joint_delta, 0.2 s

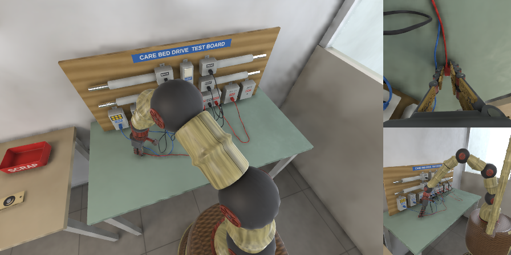R joints -23 20 35 88 19 25 -49, 589 284 828, 15 21 -97, -83 56 0, 17. Torso joints 164. Base. Head -19 52. Camera 45 168 1651, 58 -20 -79, -32 -95 0

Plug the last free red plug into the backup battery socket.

R498470501525497503505483 B500500500 E500500
